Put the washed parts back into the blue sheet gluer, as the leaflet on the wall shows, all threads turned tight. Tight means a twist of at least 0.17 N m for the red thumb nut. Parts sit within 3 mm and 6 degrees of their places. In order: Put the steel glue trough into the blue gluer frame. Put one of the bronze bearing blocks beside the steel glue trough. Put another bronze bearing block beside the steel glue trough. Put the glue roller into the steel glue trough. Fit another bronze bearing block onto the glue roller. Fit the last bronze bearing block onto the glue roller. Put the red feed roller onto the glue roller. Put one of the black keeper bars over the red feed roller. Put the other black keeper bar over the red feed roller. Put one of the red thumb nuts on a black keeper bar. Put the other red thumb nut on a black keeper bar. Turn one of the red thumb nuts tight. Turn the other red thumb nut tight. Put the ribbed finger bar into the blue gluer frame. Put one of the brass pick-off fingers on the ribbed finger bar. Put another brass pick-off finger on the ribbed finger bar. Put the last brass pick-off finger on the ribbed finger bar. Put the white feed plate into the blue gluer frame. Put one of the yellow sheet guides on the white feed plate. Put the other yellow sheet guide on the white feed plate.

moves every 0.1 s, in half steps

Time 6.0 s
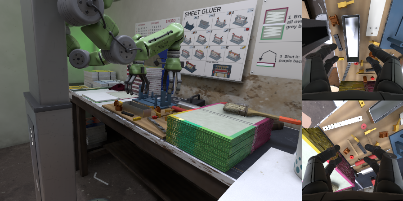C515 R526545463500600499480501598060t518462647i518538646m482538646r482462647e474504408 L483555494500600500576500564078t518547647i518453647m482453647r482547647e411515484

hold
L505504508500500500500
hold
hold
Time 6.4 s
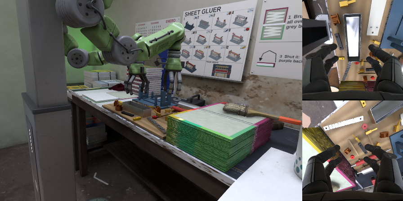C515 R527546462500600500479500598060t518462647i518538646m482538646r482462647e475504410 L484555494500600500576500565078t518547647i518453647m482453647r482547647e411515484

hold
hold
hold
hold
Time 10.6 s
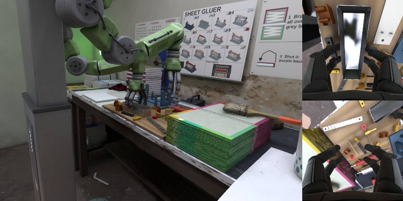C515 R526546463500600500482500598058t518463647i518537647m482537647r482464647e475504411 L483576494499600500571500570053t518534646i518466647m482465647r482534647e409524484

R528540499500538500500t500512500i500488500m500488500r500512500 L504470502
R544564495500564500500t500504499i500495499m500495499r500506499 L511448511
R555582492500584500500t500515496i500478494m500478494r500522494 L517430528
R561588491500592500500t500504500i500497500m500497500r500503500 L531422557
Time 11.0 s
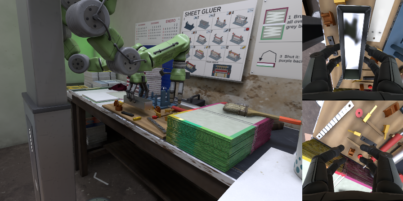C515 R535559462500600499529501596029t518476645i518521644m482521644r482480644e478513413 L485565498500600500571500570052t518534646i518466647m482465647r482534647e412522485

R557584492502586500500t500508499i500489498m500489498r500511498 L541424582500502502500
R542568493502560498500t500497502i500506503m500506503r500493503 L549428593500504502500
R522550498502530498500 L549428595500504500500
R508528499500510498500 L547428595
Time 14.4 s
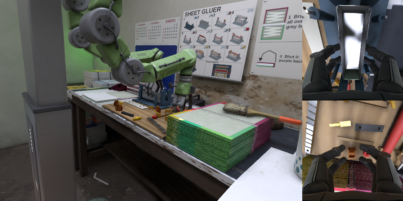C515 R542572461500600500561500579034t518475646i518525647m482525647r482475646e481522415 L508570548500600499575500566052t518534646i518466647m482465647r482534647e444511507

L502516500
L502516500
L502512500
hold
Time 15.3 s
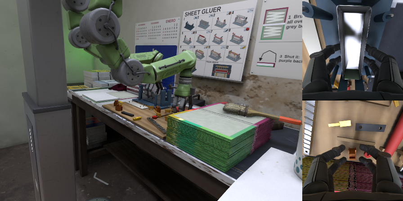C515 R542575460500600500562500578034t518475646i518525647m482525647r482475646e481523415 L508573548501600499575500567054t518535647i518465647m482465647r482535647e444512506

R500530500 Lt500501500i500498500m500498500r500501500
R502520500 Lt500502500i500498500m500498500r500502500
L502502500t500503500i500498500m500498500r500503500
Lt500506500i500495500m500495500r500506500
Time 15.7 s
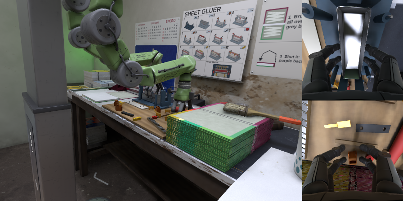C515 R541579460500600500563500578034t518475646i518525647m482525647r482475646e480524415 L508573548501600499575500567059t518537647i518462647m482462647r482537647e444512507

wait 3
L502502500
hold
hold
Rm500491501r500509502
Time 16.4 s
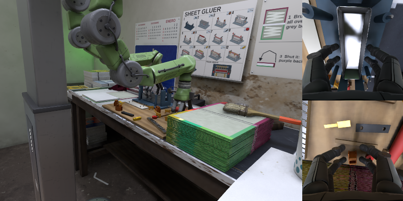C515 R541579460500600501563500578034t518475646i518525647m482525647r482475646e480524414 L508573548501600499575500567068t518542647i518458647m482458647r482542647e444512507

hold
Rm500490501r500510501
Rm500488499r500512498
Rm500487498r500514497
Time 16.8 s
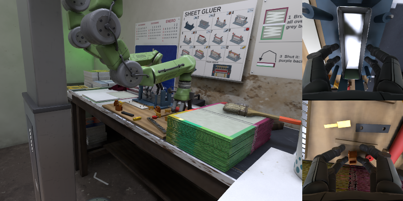C515 R541579460500600501563499578034t518475646i518525647m482518649r482482649e480524414 L508573548501600499575500567068t518542647i518458647m482458647r482542647e444512507

Rm500486497r500514497
hold
Rr500514496
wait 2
R502492500 L502478500t500494500i500506500m500506500r500494500
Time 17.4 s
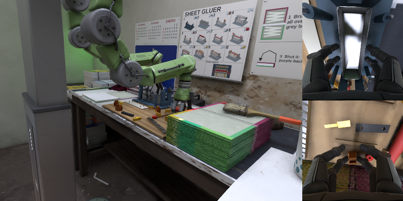C515 R541579460500600500563499578034t518475646i518525647m482517650r482482650e480524414 L508573548501600499575500567068t518542647i518458647m482458647r482542647e444512507

R502480502500498500500 L498456498500502500500t500489500i500511500m500511500r500489500
R500464516500488498500 L481454490502508500500t500488500i500512500m500512500r500488500
R492454535500476496500 L453472479502518504500t500488500i500512500m500512500r500488500
R483446564501458492500 L420486469505530506500t500495499i500507499m500507499r500493499
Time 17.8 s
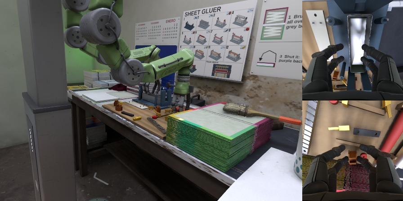C515 R540571465502600501554498584034t518475646i518525647m482517650r482482650e481522416 L501565546500600501580499560041t518528647i518471647m482471647r482529647e439511504

R474444589503442490500 L395496459507540505500t500483495i500524493m500524493r500476493
R471442604503432490500 L378506453507546505500t500498500i500503500m500503500r500497500
R470440606505430489500 L376512452507548507500t500489497i500515496m500515496r500485496
R472440606507430491500 L378516451509548507500t500506502i500491503m500491503r500509503
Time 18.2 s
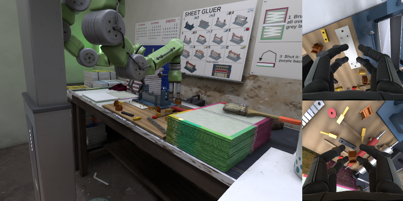C515 R534559486509599506509494599034t518475646i518525647m482517650r482482650e484518423 L477566537499600507595499532018t518518644i518484644m482484644r482516644e418514491

R474442606507430493500 L380516451509548505500m500493502
R474442606509430493500 L384516453508546503500
R473442604511430493500 L395516457508540503500t500503501e401502421
R473448600511432495500e512456549 L426524470506528503500e433516441
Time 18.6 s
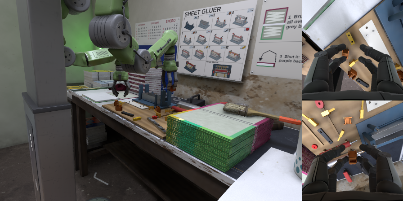C515 R528547508509598516460489591034t518475646i518525647m482517650r482482650e488513434 L454569528501599513600499502033t518525646i518475646m482475647r482524646e395514474

R476460595510436497500 L458528485502516504500e464516466
R484484576510452497500 L487520493500508502500e486506485
R491516549508468499500e502502516 Le495504494
R498534522504484500500
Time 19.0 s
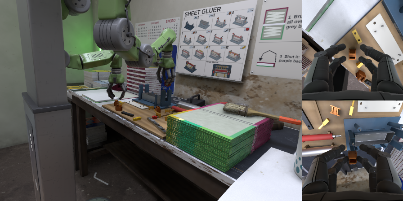C515 R524545522504597523433486573034t518475646i518525647m482517650r482482650e490508442 L450572527501599514600500497034t518525646i518475646m482475647r482525646e391516470

R501536506502494500500 L502498500
R502528498
hold
hold
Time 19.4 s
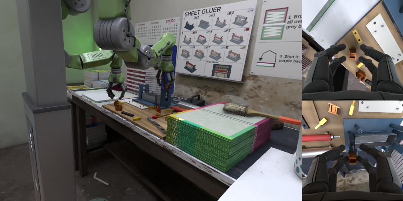C515 R524549522504597523433486572034t518475646i518525647m482517650r482482650e489510441 L450572526501599514600500497034t518525646i518475646m482475647r482525646e391516470

hold
hold
hold
hold
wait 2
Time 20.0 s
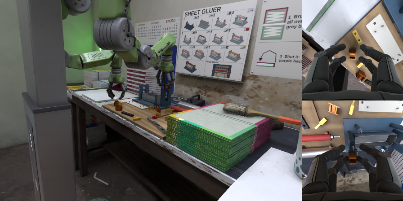C515 R524549522505597523433486573034t518475646i518525647m482517650r482482650e489510441 L450572527501599514600500497034t518525646i518475646m482475647r482525646e391516470

hold
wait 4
R504506498
R504510498500500502500
R502512498
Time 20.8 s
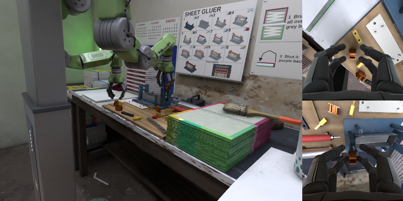C515 R524550522504597523433485573034t518475646i518525647m482517650r482482650e489510441 L450572527501599514600500497034t518525646i518475646m482475647r482525646e391516470

R502510500
R502506502495500507500
R502500502489500513500
R502500504487500511500
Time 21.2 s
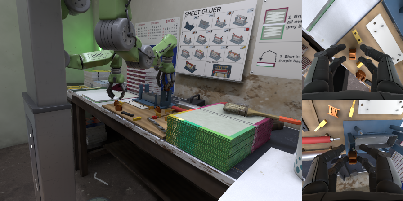C515 R523551522500598520434485573034t518475646i518525647m482517650r482482650e491509443 L450572526501599514600500497034t518525646i518475646m482475647r482525646e391516470

R500502504489500505500
R499504506488502499500
R501504506485502496500
R503504506481500494500
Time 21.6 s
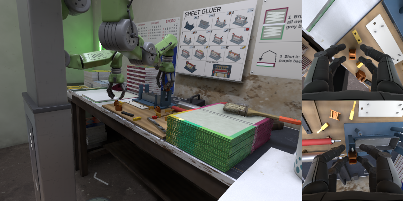C515 R523552523499599511434491575034t518475646i518525647m482517650r482482650e492505448 L450572527501599514600500497034t518525646i518475646m482475647r482525646e391516470

R503506506481500496500
R505506506488500499500
R504506504494500503500
hold
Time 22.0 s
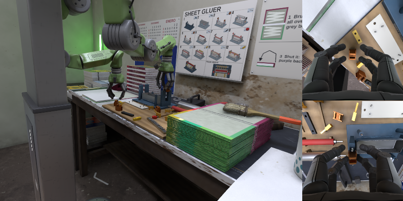C515 R523553524500600501434499575034t518475646i518525647m482517650r482482650e493502453 L450572527501599514600500497034t518525646i518475646m482475647r482525646e391516470

hold
hold
R504522500
R504542500
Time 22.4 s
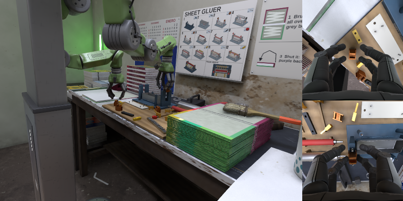C515 R523554524499600501434499575034t518475646i518525647m482517650r482482650e493502453 L450572526501599514600500497034t518525646i518475646m482475647r482525646e391516470

R504558500
R502558502
R502552500
R502538500
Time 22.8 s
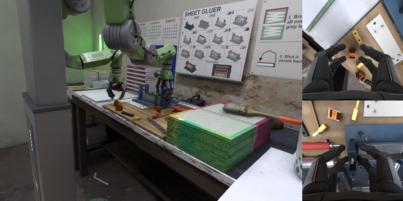C515 R523565524499600501434499575034t518475646i518525647m482517650r482482650e493507453 L450572527501599514600500497034t518525646i518475646m482475647r482525646e391516470

R502522500
R502508500
hold
hold
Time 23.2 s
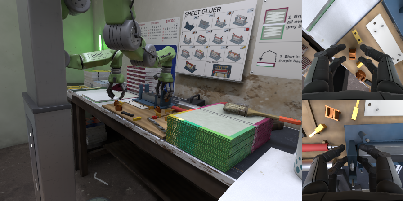C515 R523568524499600501434499575034t518475646i518525647m482517650r482482650e493508453 L450572526501599514600500497034t518525646i518475646m482475647r482525646e391516470

Rm500490497r500511497 L504516500500502502500
Rm500497499r500504499 L504530500500506502500
Rm500501500r500499500 L504534500
Rt500498500i500502500m500501500r500499500 L502530500
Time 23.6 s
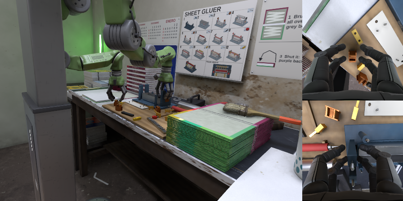C515 R523568524499600501434499575034t518475646i518525647m482518650r482481650e493508453 L450576526500599514600501495034t518525646i518475646m482475647r482525646e391517470

Rt500497500i500503500m500502500r500498500 L504518500
Rt500496500i500504500m500502500r500498500 L502508500
Rt500498500i500502500m500503499r500498499
Rt500501500i500499500
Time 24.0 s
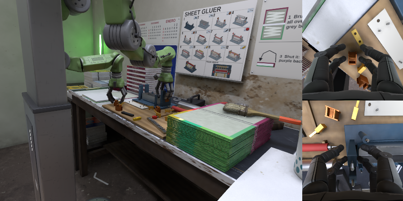C515 R523568524499600501434499575041t518471647i518528647m482519650r482479650e493508453 L450579527500599514600500494034t518525646i518475646m482475647r482525646e391518470

Rt500503500i500497500m500503500
Rt500504500i500496500m500502499r500499499
R504502500t500503500m500503498r500496498
Rt500502500m500504498
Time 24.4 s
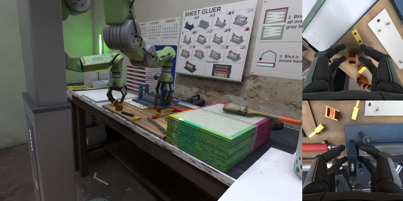C515 R523568524499600501434499575034t518475646i518525647m482522648r482478648e493508453 L450578527500599514600500494034t518525646i518475646m482475647r482525646e390518470

Rm500503498r500497498
R502502500r500499499
hold
Rm500499500r500501500
Lm500509500r500492500
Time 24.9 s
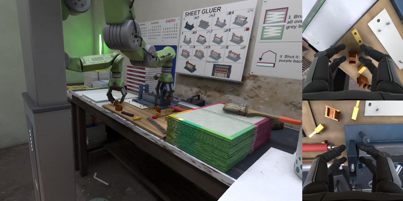C515 R523568524499600501434499575032t518476646i518524647m482524646r482475647e493508453 L450578527500599514600500494034t518525646i518475646m482475647r482525646e390518470

Lm500509501r500491501
Lm500510501r500491501
Lm500511500r500489500
Lm500511499r500489500
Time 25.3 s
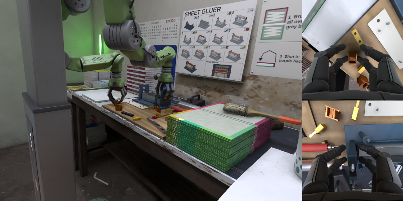C515 R523568524499600501434499575032t518476646i518524647m482524647r482476647e493508453 L450578527501599514600500494034t518525646i518475646m482482649r482518649e391518470

Lm500512498r500489499
Lm500513497r500487497
Lr500486497
Lm500513497
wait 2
R502478500t500494500i500506500m500506500r500494500 L502494500
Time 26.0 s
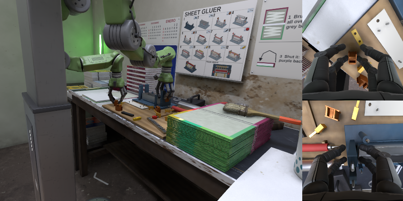C515 R523568524499600501434499575032t518476646i518524647m482524647r482476647e493508453 L450578527501599514600500494034t518525646i518475646m482482650r482517651e391518470

R504452500t500489500i500511500m500512500r500489500 L504482502
R506424499500496502500t500485500i500515500m500516500r500485500 L513462509500504500500
R511412495500490502500m500512500 L524448519498510502500
R517420492500484500500 L545438541496522504500
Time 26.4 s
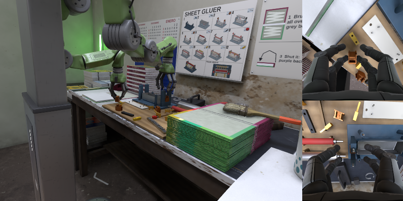C515 R524552523499600502431498572061t518461647i518538647m482538647r482462647e494503453 L453570529500599513599501490034t518525647i518475646m482482651r482517651e393516472

R525442489500476500500 L565438561495532507500
R546470481498454500500 L579436574493538509500
R567494470498430500500r500499500 L581436577493538509500
R582522463498412500500 L579434578495540509500
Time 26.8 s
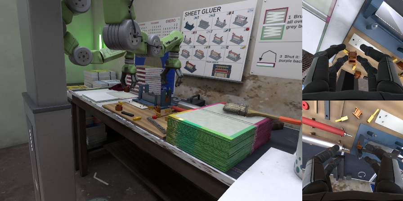C515 R534547519499600501409498542063t518460646i518540647m482540647r482461647e497498452 L468557544497600509593505464034t518525647i518475646m482482651r482517651e412512486

R588540458500404498500e531488486 L579436574497540508500e552476547
R594552455500398498500 L576436572497540510500
R595558453500394498500 L579438574495540511500
R595562453500394498500 L577452574497538510500
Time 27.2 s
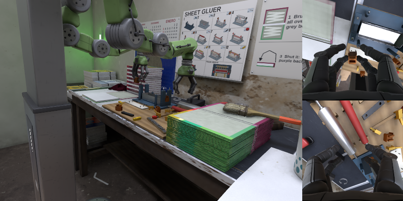C515 R553557509499600500404499471063t518460646i518540647m482540647r482460647e505496450 L483544559493599507579510439034t518525647i518475646m482482651r482517651e430502503

R588558458502404498500 L570476567499536508500
R563550471502432498500 L561500558501532508500
R534542484502462498500 L550516547501526506500
R513524494 L529532525500514502500
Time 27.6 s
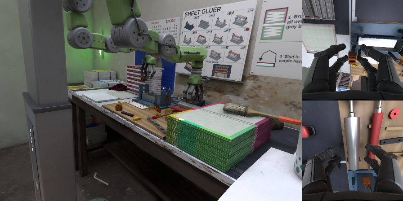C515 R564567504499600500425500434063t518460646i518540647m482540647r482460647e511497449 L494544571489599508564514425034t518525647i518475646m482483651r482517651e444495514

R502510498500496498500 L511538507502506500500
L500530498
L500512496
hold
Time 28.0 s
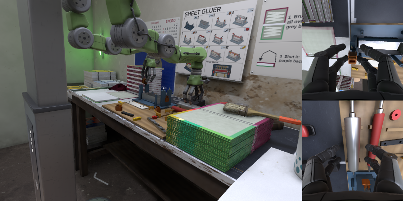C515 R564567504500600500425500434063t518460646i518540647m482540647r482460647e511497449 L495549571489599509563514424034t518525647i518475646m482483651r482517651e445497515

hold
hold
hold
hold
R502500498
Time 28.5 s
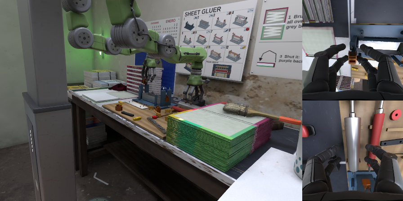C515 R564567504500600500425500434063t518460646i518540647m482540647r482460647e511497449 L495549571489599509563514424034t518525647i518475646m482483651r482517651e444497515

hold
hold
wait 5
L502498498
hold
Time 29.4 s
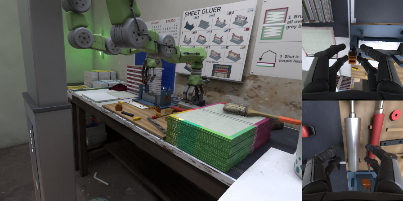C515 R564567504500600500425500434063t518460646i518540647m482540647r482460647e511497449 L495549571489599509564514424034t518525647i518475646m482483651r482517651e444497515

hold
hold
L500504498498500498500
L498506498
L498508498498498498500
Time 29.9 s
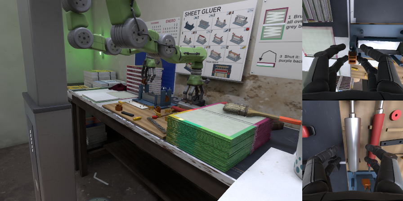C515 R564567504500600500425500434063t518460646i518540647m482540647r482460647e511497449 L494549571490599508564513424034t518525647i518475646m482483651r482517651e444498515

L502506498500498498500
L502504498505500493500
L500500500513500487500
L496500500511500487500
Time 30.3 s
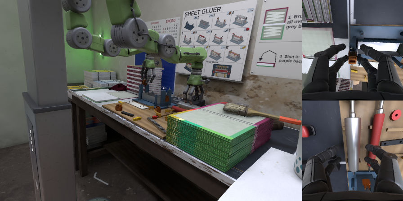C515 R564567504500600500425500434063t518460646i518540647m482540647r482460647e511497449 L494550571495599512565512425034t518525647i518475646m482483651r482517651e441501513

L496500500505500489500
L496502502497500488500
L494506503492498485500
L496506502490498485500
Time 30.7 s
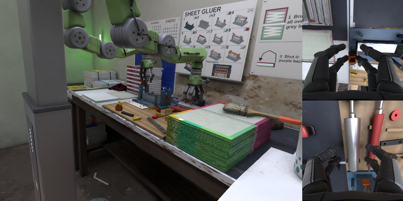C515 R564567504500600500425500434063t518460646i518540647m482540647r482460647e511497449 L493551571504599511566506425034t518525647i518475646m482483651r482517651e437504511

L496506500491500489500
L498506498495500492500
L498506496499500494500
hold
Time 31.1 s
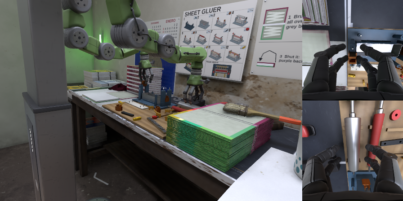C515 R564567504500600500425500434063t518460646i518540647m482540647r482460647e511497449 L492552572511599508566498425034t518525647i518475646m482483651r482517651e435505511

hold
hold
hold
L502522498
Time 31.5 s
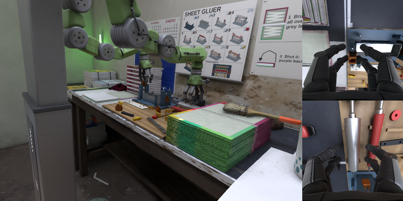C515 R564567504500600500425500434063t518460646i518540647m482540647r482460647e511497449 L492552571512599508566498425034t518525647i518475646m482483651r482517651e434506511

L502542498
L502558498
L502560498
L500552498
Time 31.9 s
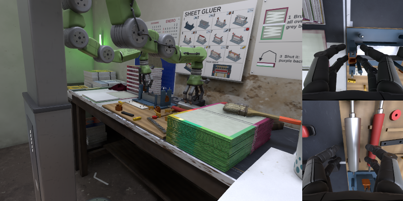C515 R564567504500600500425500434063t518460646i518540647m482540647r482460647e511497449 L493562571511599508566498425034t518525647i518475646m482483651r482517651e434509510

L500540498
L502522498
L502508498
hold
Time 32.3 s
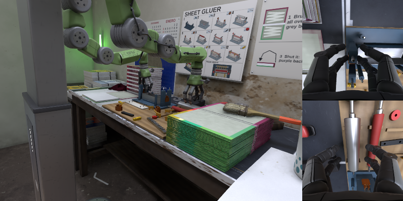C515 R564567504500600500425500434063t518460646i518540647m482540647r482460647e511497449 L493567571512599508566498425034t518525647i518475646m482482651r482517651e434511510

hold
R500516500t500503500i500497500m500497500r500503500 Lm500511497r500490497
R498530498t500505500i500495500m500495500r500505500 Lm500504499r500497499
R498540496t500505500 Lt500501500m500499500r500501500
